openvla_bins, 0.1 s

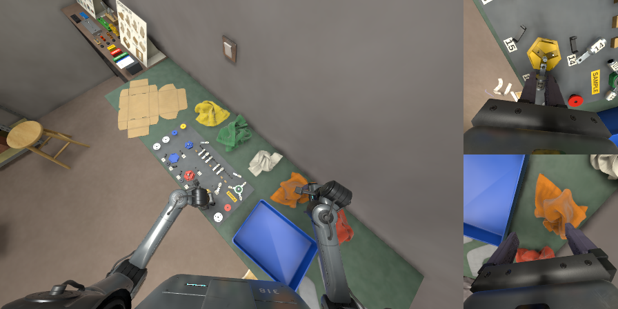R 339 205 698, 0 36 93, 7 -93 36, 94. L -135 256 840, 1 36 93, 97 -22 8, 21. Base. Camera 928, 0 -36 -93

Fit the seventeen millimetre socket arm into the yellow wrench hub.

128 128 128 128 128 128 255 128 129 131 128 128 129 0 128 128 128
